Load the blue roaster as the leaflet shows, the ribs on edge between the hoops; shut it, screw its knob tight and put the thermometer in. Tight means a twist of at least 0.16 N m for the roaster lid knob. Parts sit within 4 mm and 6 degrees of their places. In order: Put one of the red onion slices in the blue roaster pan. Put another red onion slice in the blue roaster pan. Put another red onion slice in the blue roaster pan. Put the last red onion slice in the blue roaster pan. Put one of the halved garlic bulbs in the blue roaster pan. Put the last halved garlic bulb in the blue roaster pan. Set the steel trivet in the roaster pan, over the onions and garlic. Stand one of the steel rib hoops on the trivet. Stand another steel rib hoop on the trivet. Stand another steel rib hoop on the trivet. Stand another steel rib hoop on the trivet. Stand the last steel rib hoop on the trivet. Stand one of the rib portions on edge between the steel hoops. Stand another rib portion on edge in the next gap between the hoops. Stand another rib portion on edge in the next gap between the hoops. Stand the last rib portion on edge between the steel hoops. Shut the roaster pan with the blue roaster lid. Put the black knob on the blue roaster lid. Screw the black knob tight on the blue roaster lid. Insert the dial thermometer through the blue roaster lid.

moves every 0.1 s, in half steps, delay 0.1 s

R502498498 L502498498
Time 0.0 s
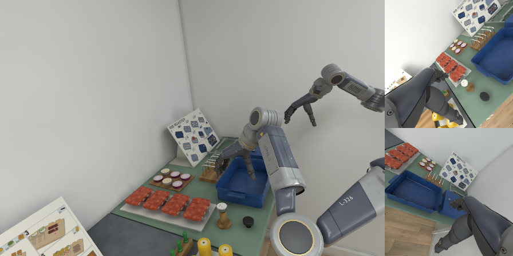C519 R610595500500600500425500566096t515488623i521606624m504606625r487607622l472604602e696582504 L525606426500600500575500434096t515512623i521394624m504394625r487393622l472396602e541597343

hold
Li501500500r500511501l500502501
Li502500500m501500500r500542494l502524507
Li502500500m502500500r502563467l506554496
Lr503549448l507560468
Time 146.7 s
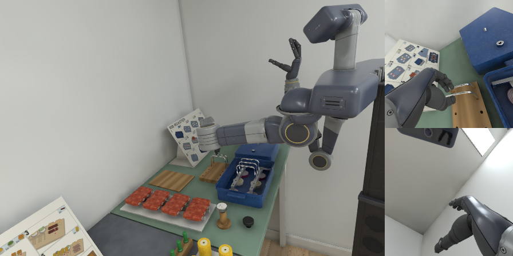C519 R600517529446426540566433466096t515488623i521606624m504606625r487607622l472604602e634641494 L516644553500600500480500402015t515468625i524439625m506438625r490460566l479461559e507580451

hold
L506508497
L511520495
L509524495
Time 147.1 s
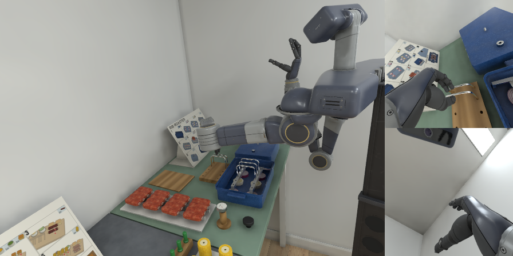C519 R600517529446426540566433466096t515488623i521606624m504606625r487607622l472604602e633641494 L517646553500600500480500402015t515468625i524439625m506438625r490460566l479461559e507581451

L504524498e504504504
L502526498e505508511
L502524498e505516507
L502522498
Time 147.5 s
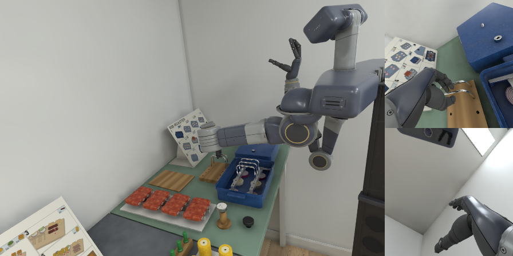C519 R600517529446426540566433466096t515488623i521606624m504606625r487607622l472604602e634641494 L518652552500600500480500402015t515468625i524439625m506438625r490460566l479461559e508583452

L500518498500498502500
L500510498
L502502498500500500500
hold
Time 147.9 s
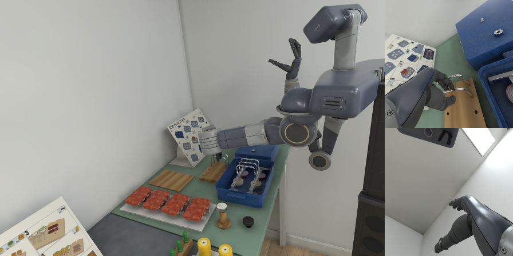C519 R600517529446426540566433466096t515488623i521606624m504606625r487607622l472604602e633641494 L517655552500600500481500402014t515468625i524439625m506439625r490460566l479461559e508585452

Lm501499501
Lt500494500i500504500m501503501
Li500505500m500504500
Lt500494500i500505500m500506500
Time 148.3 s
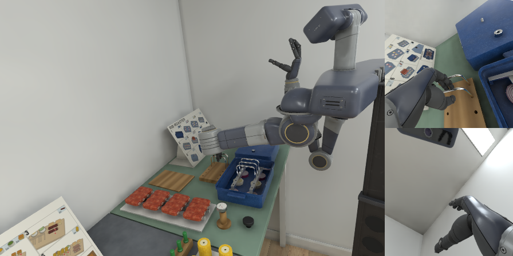C519 R600517529446426540566433466096t515488623i521606624m504606625r487607622l472604602e633641494 L517655552500600500481500402008t515464625i524442625m507441626r490460566l479461559e508585452

Lt500494500i500505500m500506500
Lt500494500i500505500m500505500
Li500505500m500505500
Lt500495498i499502499m500502499r500500499
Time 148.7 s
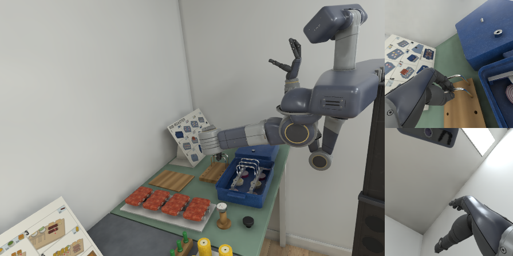C519 R600517529446426540566433466096t515488623i521606624m504606625r487607622l472604602e633641494 L518655552500600500480500402000t515458625i524447626m507447626r490460566l479461559e508585452

L499498494t501490496i499504498m499504497r500500497l500499498
L497496490t500494498i499502499m499503499l501500497
L497492490t500496499r500500497l501500497
L499488492r500500497l500499498
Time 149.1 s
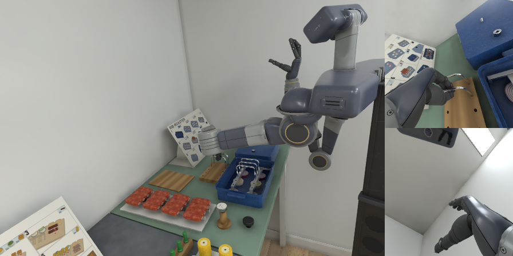C519 R600517529446426540566433466096t515488623i521606624m504606625r487607622l472604602e633641494 L517654551500600500480500402000t515457624i524448625m506448626r490460563l479461556e508584450

L501484494r500499498
L502480498t501491497i499504499m500504498r500499498l500499499
L502478498r500499498l500499498
L500476498t501490497r500500497
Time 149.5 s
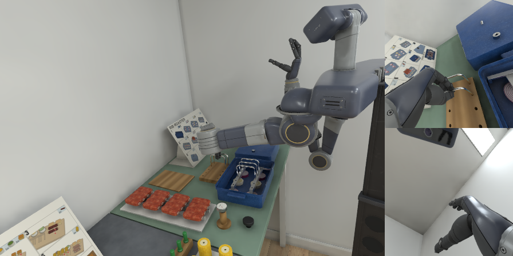C519 R600517529446426540566433466096t515488623i521606624m504606625r487607622l472604602e633641494 L517651550500600500480500402000t515456624i524448626m506449626r490459560l479459554e507582449

L500468500i499504498r500499497l500499498
L504460498l500499498
L505452494r500499498e494470497
L505446490l500500499e493464493
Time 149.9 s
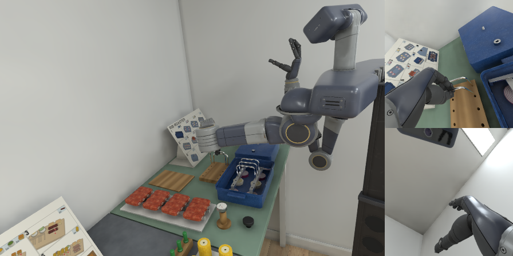C519 R600517529446426540566433466096t515488623i521606624m504606625r487607622l472604602e633641494 L517642550500600500481500402000t515456625i524448625m506448626r490458557l478458552e506578448

L511448473r499499499l500500499
L515456455r499499499
L518472440
L524484428e484480438
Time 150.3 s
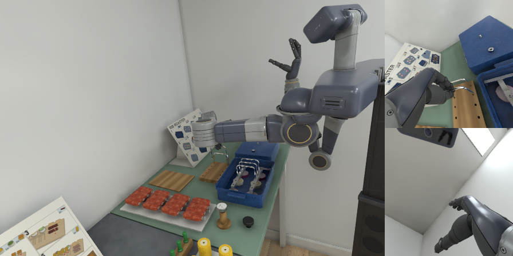C519 R600517529446426540566433466096t515488623i521606624m504606625r487607622l472604602e633641494 L519633541500600500481500402000t515456624i524448625m506448626r490457556l478458551e502571440

L527488416e487474430
L532490409498498500500e490474423
L532490405e495478417
L532490405e500478418
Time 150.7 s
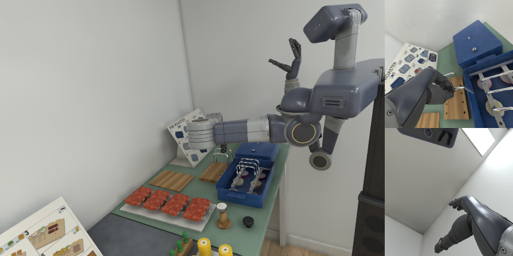C519 R600517529446426540566433466096t515488623i521606624m504606625r487607622l472604602e634641494 L525631522499600500482500402000t515456624i524448625m506448626r490457556l478458551e500565422

L532490403500500498500e507480414
L532490403e513482413
L532490405498498500500e517482411
L534490407498498500500e525484416
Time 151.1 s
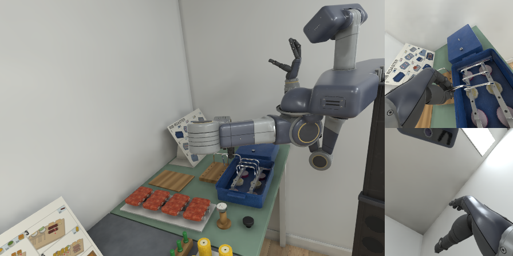C519 R600517529446426540566433466096t515488623i521606624m504606625r487607622l472604602e634641494 L532629500500600500482500402000t515456624i524448625m506448626r490457556l478458551e503561402

L531490413e531486415
L528490420e535488417
L523494436e533492435
L517500453e527496455
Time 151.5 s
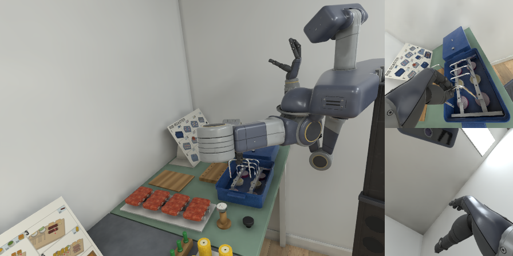C519 R600517529446426540566433466096t515488623i521606624m504606625r487607622l472604602e634641494 L538627482500600501483500401000t515455624i524448625m506448626r490457556l478458551e510558384

L511512473e514504477
L505520488e503510492
L504514496e498508500
L502504500e498502502
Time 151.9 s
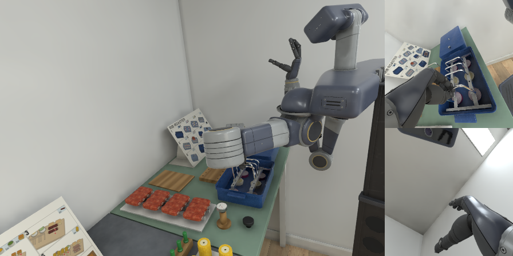C519 R600517529446426540566433466096t515488623i521606624m504606625r487607622l472604602e634641494 L539631478500600500483500402000t515455624i524448625m506448626r490457556l478458551e512559381

Le498500500
hold
hold
hold
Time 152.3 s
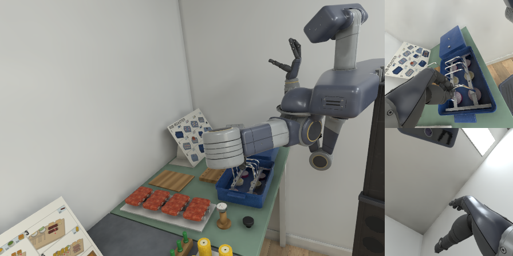C519 R600517529446426540566433466096t515488623i521606624m504606625r487607622l472604602e634641494 L539631478500600500483500402000t515455624i524448625m506448626r490457556l478458551e512559381

hold
L503504508
L506510519500502500500
L507516529500504500500
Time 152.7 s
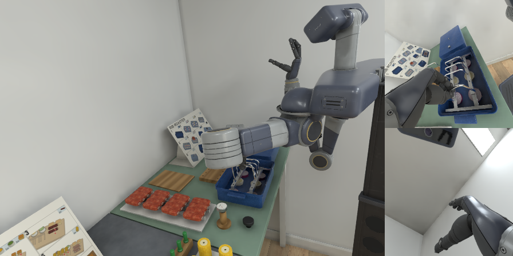C519 R600517529446426540566433466096t515488623i521606624m504606625r487607622l472604602e634641494 L539632480500600500482500402000t515455624i524448625m506448626r490457556l478458551e510561383

L506520535500506500500
L506522539500506500500
L508522541502506502500
L508520539502506500500
